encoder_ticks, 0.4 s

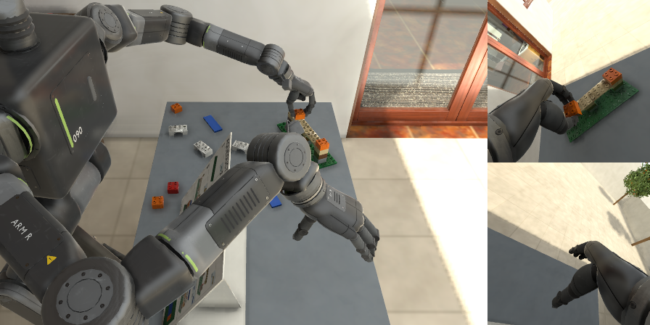R joints 86 37 -80 95 -124 78 -121, 568 -146 1095, 0 0 -100, 100 0 0, 96, tips 15 -12 123, 21 106 124, 4 106 125, -13 107 122, -28 104 102. L joints 34 67 -47 82 47 -47 44, 497 517 880, 0 -1 -100, -92 -38 0, 26, tips 16 -25 124, 24 -65 126, 7 -66 125, -10 -43 56, -22 -42 51. Torso joints 382. Base. Camera 478 -599 1688, -11 72 -69, 99 15 0
3030,2468,1139,3128,640,2935,666,96,15,-12,123,21,106,124,4,106,125,-13,107,122,-28,104,102,2429,2805,1517,2975,2584,1514,2546,26,16,-25,124,24,-65,126,7,-66,125,-10,-43,56,-22,-42,51,382,0,0,2048

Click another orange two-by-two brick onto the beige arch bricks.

3030,2469,1139,3130,640,2936,667,96,15,-12,123,21,106,124,4,106,125,-13,107,122,-28,104,102,2441,2729,1524,2891,2482,1473,2653,11,19,-56,113,22,-48,120,6,-51,119,-11,-42,56,-22,-42,51,382,0,0,2048
